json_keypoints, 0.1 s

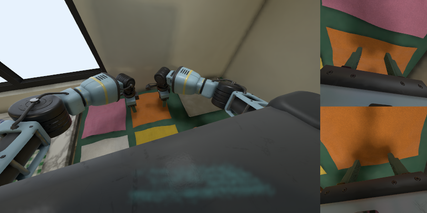R 545 -168 40, 0 -1 -100, 100 -2 0, 71. L 549 23 44, 0 0 -100, 100 -3 0, 58. Base. Camera 115 -21 607, 56 -17 -81, -29 -96 0
{"right": {"points": [545.0, -167.3, 160.1, 499.1, -167.6, 40.2, 590.5, -169.4, 40.0]}, "left": {"points": [548.1, 23.6, 164.3, 587.7, 22.2, 44.4, 509.5, 24.3, 44.1]}, "base": [0.0, 0.0, 0.000]}

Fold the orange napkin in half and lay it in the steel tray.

{"right": {"points": [545.9, -167.8, 146.1, 501.8, -166.7, 26.1, 590.2, -169.2, 26.1]}, "left": {"points": [546.7, 26.3, 150.3, 586.1, 23.8, 30.4, 507.9, 26.0, 30.2]}, "base": [-0.1, 0.0, 0.000]}
